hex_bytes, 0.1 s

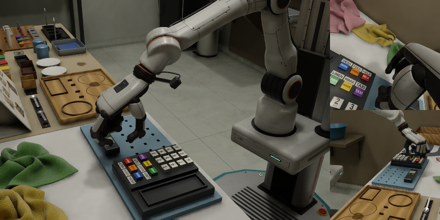R -112 566 859, 0 100 -1, -91 -1 -40, 22, tips 23 36 157, 24 96 157, 9 62 99, -14 57 87, -31 55 79. Camera 655, 1 47 88, 100 -2 0

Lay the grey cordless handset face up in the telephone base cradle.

6DD8187FD800800800C498008008008008008008008008008057F78207F780980E
